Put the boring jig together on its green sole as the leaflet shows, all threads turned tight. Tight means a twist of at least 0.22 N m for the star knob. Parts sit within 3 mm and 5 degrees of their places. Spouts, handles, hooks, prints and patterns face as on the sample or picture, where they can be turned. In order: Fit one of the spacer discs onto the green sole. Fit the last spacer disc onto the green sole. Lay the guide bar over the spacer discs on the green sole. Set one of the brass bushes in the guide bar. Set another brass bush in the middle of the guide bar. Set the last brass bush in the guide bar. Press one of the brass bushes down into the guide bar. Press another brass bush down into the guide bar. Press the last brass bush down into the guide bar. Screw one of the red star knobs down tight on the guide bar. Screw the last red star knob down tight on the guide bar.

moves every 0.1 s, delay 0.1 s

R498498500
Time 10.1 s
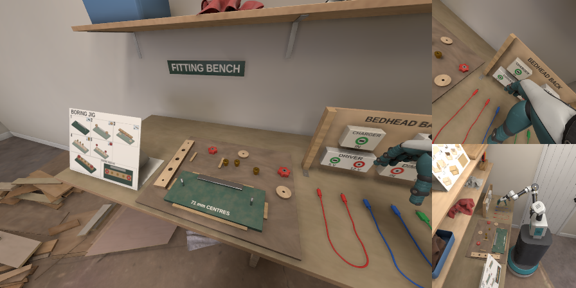C537 R608573308500600500525500597096t515488623i521606624m504606625r487607622l472604602e608506205 E514530

R498496499
R499492499e502497498
R499485499e501489498
R498479499e499479499
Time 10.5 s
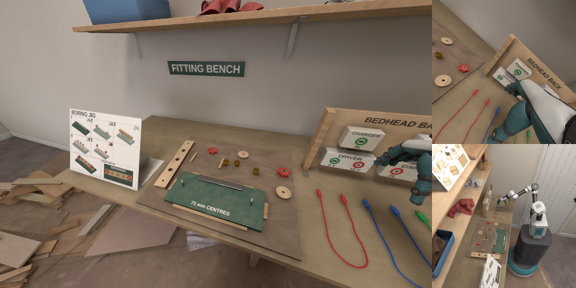C537 R609573309500600500525500597096t515488623i521606624m504606625r487607622l472604602e608506205 E514530

R498475499e497473500
R498471499e494469500
R499468500500500500500e492467500
R499471500e494470501
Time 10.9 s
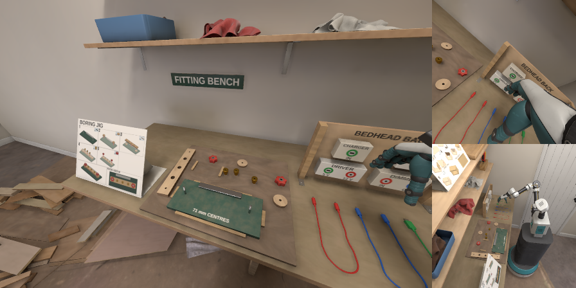C535 R610573313500600500525500597096t515488623i521606624m504606625r487607622l472604602e605503210 E514530

R499475500e497474501
R498477501e499476501
R499476501e499475501
R499476500e499475501
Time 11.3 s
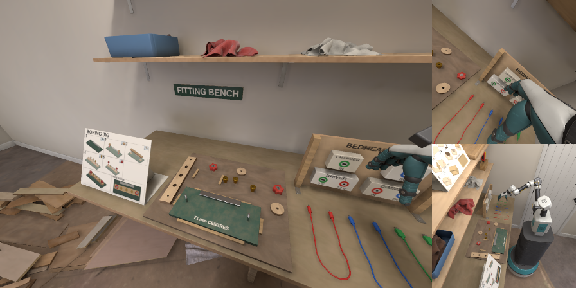C533 R611573316500600500525500597096t515488623i521606624m504606625r487607622l472604602e604501215 E514530

R498476500e499476501
R498476500e499476501
R499475501e499476501
R499476501e500477501
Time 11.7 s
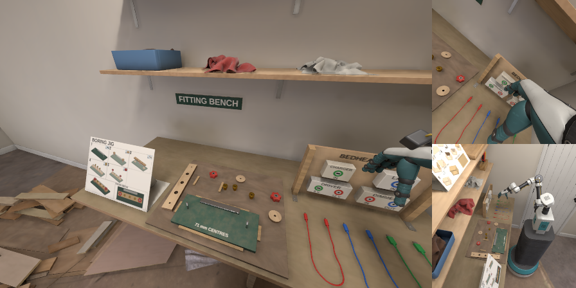C532 R611574319500600500525500597096t515488623i521606624m504606625r487607622l472604602e603500218 E514530

R499478500e501478501
R499477500e501479500
R498477500e501479500
R498477501e501478501
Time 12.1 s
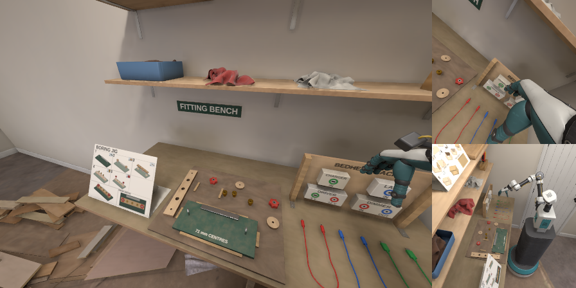C531 R612575321500600500525500597096t515488623i521606624m504606625r487607622l472604602e602499221 E514530

R498477501e502478501
R499478501e504480500
R499483500e508485500
R499489500e508491499
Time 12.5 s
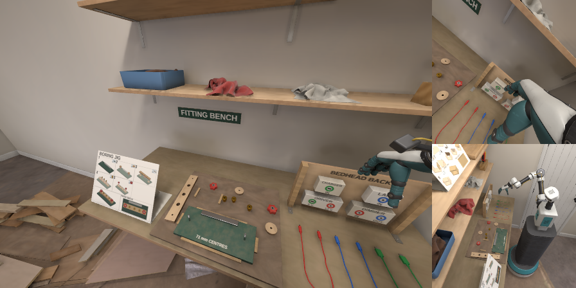C530 R612576322500600500525500597096t515488623i521606624m504606625r487607622l472604602e603500222 E514530

hold
hold
hold
hold
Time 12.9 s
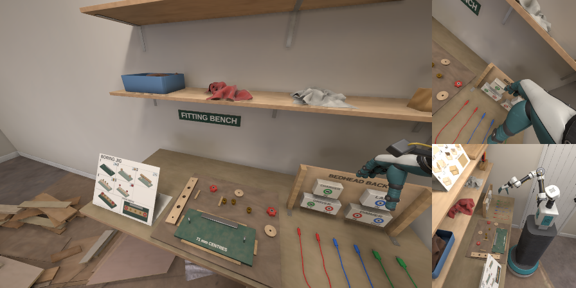C530 R612578323500600500525500597096t515488623i521606624m504606625r487607622l472604602e604501223 E514530

hold
hold
B500503502
B502511506
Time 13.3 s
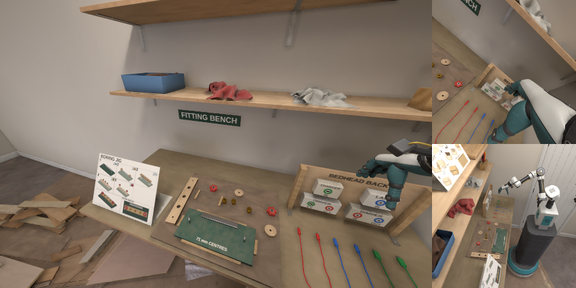C530 R612578323499600500525500597096t515488623i521606624m504606625r487607622l472604602e603501223 E514530

B503522513
B504534520
B506544526
B507552530
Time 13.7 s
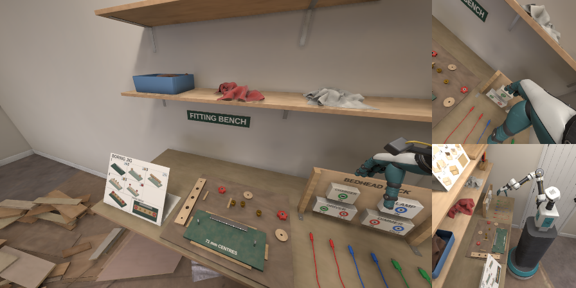C530 R610578323499600500525500597096t515488623i521606624m504606625r487607622l472604602e600499224 E514530

B507558534
B507563537
B507564537
B507564537
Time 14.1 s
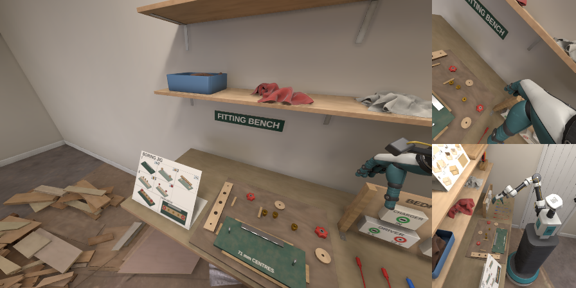C530 R612578323500600500525500597096t515488623i521606624m504606625r487607622l472604602e606500219 E514530

B507560536
B506555533
B506548528
B505540523
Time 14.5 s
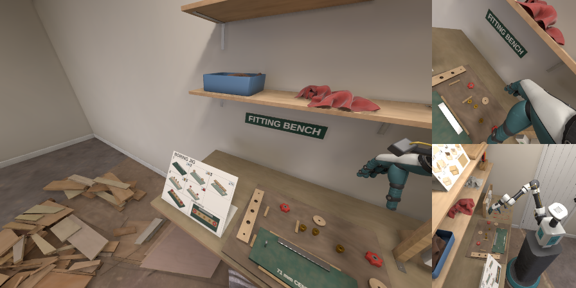C530 R613577322500600500525500597096t515488623i521606624m504606625r487607622l472604602e605501221 E514530

B504530518
B502517511
R501499498500500500500 B501506504
hold
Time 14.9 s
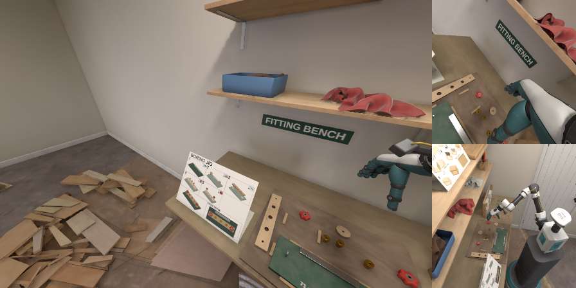C530 R613577322500600500525500597096t515488623i521606624m504606625r487607622l472604602e606501221 E514530

hold
hold
R495497501
hold
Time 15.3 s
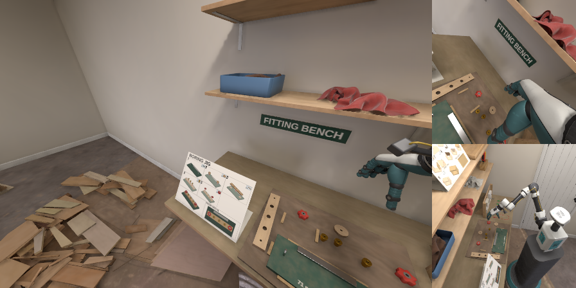C530 R612578323500600500525500597096t515488623i521606624m504606625r487607622l472604602e602500223 E514530

hold
hold
hold
hold
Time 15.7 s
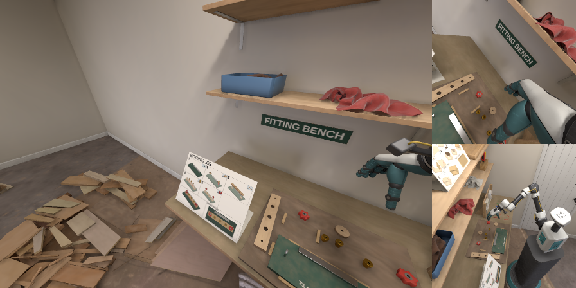C530 R612577323500600500525500597096t515488623i521606624m504606625r487607622l472604602e603500223 E514530

hold
E497501
E481506
E452514
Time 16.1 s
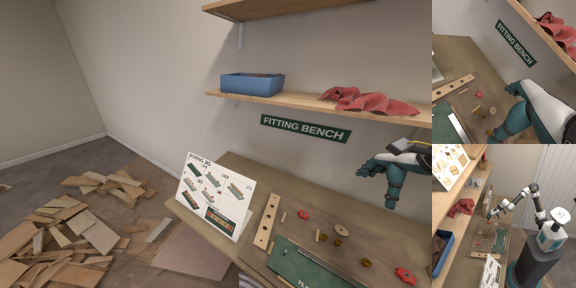C531 R610577325500600500523500597096t515488623i521606624m504606625r487607622l472604602e603500225 E513530

E418524
E388532
E369538
E363540
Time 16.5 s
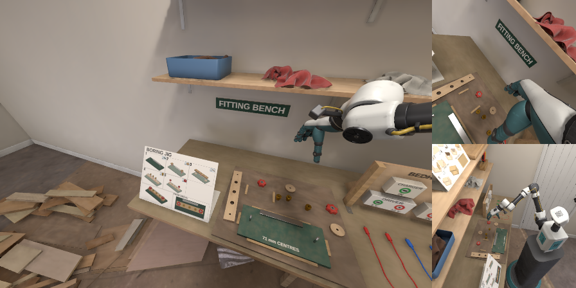C538 R561575362500600500481500598096t515488623i521606624m504606625r487607622l472604602e595497268 E489537

E372538
E394531
E427521
hold
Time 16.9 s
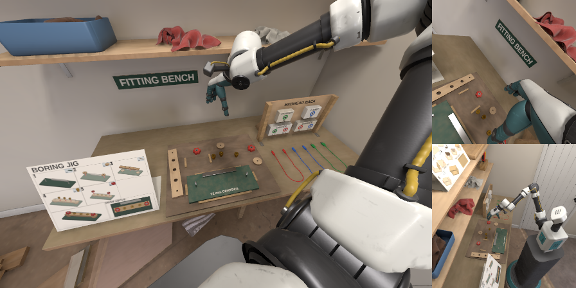C546 R491571375500600500437500578096t515488623i521606624m504606625r487607622l472604602e565494309 E461545

hold
hold
hold
hold
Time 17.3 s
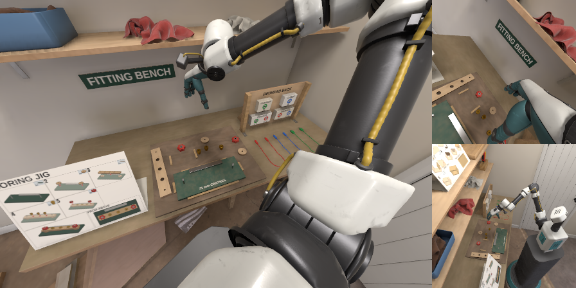C547 R482571375500600500433500574096t515488623i521606624m504606625r487607622l472604602e561494312 E458546

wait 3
Ri501500500r500492501l500499501
Ri502500500m501500500r500462496l502480507
Rm502500500r502437471l505448498
Ri502500500m502500500r502447450l507438471
Rr502475452l505460452
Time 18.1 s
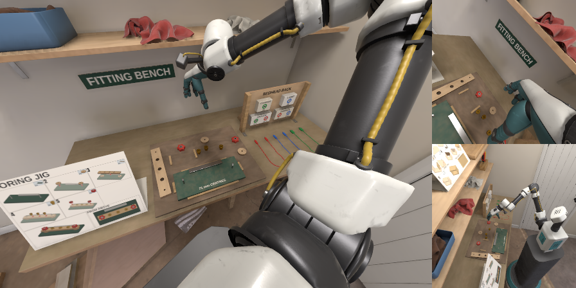C547 R482571375500600500433500574096t515488623i523605624m505606625r488552605l475564607e561494312 E458546

Rr501496474l502487464
Rl500500483
Rr500500498
Rr500500498l500501497
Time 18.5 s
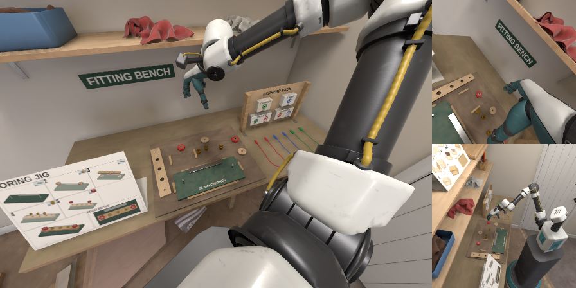C547 R482571375500600500433500574096t515488623i524605624m506606625r490540568l478538562e561494312 E458546

R500499500
R502500503500501500500
R504502506500502501500
R506503509500503501500
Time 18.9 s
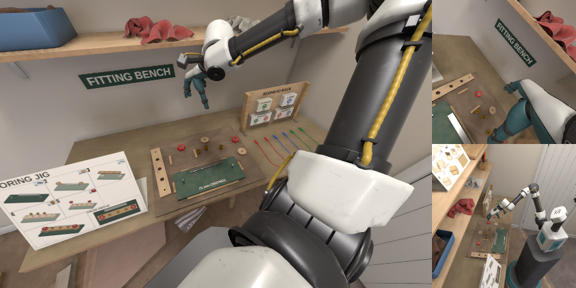C547 R483572376500600500433500575096t515488623i524605624m506606625r490540566l478539560e562496314 E458546

R509505512500505501500
R512506514501506501500
R514509517501507501500
R516511519501507502500
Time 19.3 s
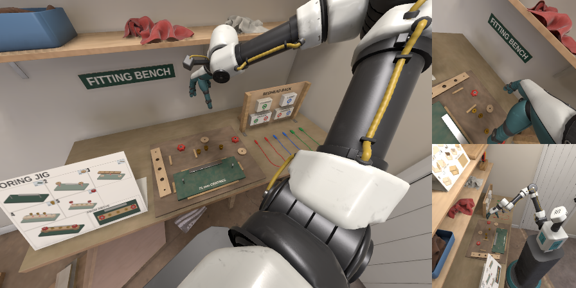C547 R487574381498600500438499579096t515488623i524605624m506606625r490540566l478539560e566501317 E458546

R518514521500509502500
R521517522500510502500
R524520523501512501500
R526523523501513501500
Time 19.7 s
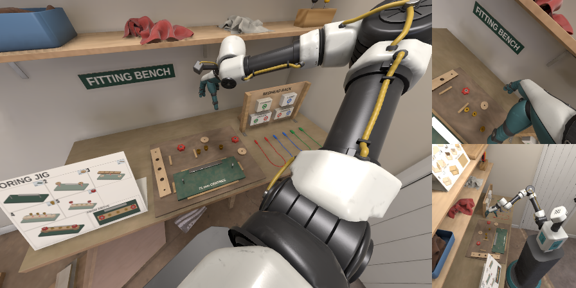C547 R496582391495600501451497587096t515488623i524605624m506606625r490540566l478539560e576518323 E458546

R528527523501515501500
R530530522500516502500
R532534520500517501500
R533537517500517501500
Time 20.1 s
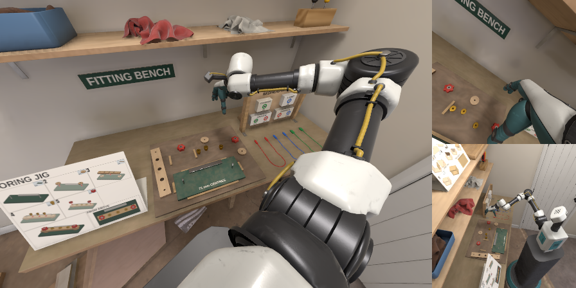C547 R508594401493600502471496596096t515488623i524605624m506606625r490540566l478539560e583537325 E458546

R533540513500518500500
R534542510500519500500
R533543506499519499500
R532545502499519499500e504554489
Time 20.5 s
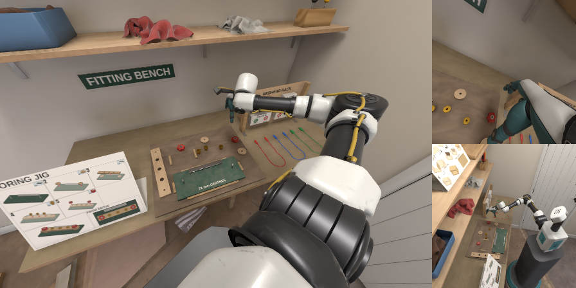C547 R522612405493600503496497600096t515488623i524605624m506606625r490540566l478539560e586558323 E458546

R530543498499518499500e502555487
R527543494499517499500e500554485
R526539492499516498500e499542486
R523539489498516498500e497540485
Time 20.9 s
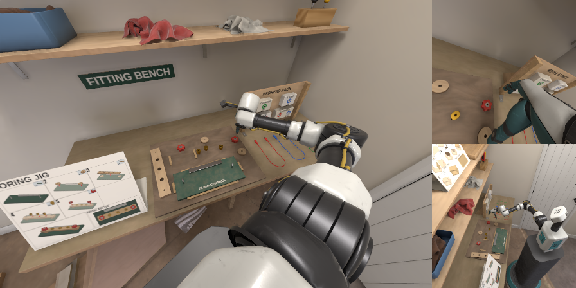C547 R534629404495600503520498598096t515488623i524605624m506606625r490540566l478539560e587578318 E458546

R520536488498515498500
R517531487499512498500
R514527488499511498500
R511522488499509498500
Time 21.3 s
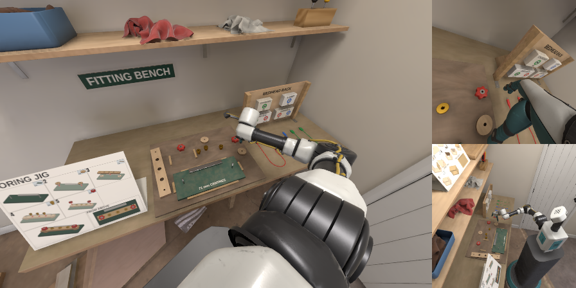C547 R541641400498600501536499593096t515488623i524605624m506606625r490540566l478539560e586588314 E458546

R508517490499507498500
R506512492499505498500
R503507495499503499500
R501503497
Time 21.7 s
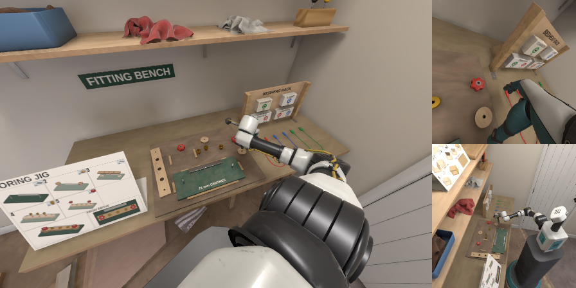C547 R544649397500600500545500589096t515488623i524605624m506606625r490540566l478539560e584596310 E458546

R500500499500501500500
hold
hold
R499498499
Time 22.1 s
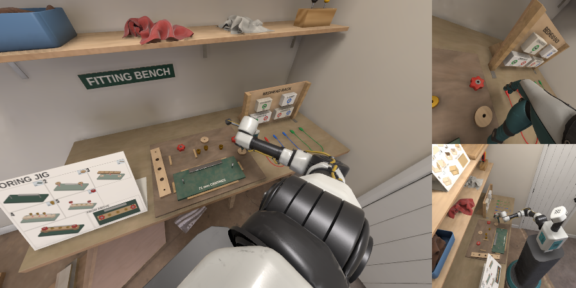C547 R544649396500600500546500589096t515488623i524605624m506606625r490540566l478539560e584596309 E458546

R499499499t500505501i500492501m500495500
R498503499
R496508498t500506501i500493500m500495500
R495512498500499499500t500507500i500495500m500495500
R495513498t500506500i500495500m500495500
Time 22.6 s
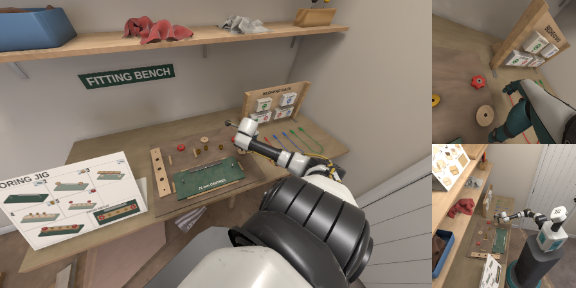C547 R544652396500600500545500589087t515495624i524595625m506600625r490540566l478539560e581601308 E458546

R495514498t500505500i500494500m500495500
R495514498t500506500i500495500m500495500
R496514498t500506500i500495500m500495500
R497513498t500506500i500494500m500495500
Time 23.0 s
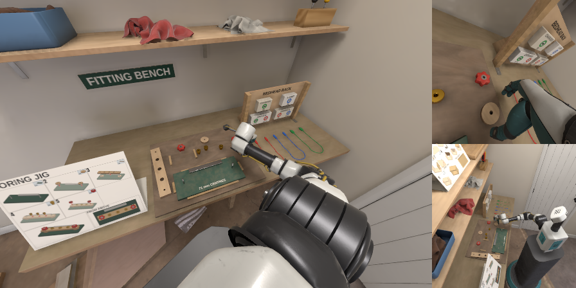C547 R542658396501600500545500589073t515503624i524589625m506593625r490540566l478539560e576608305 E458546

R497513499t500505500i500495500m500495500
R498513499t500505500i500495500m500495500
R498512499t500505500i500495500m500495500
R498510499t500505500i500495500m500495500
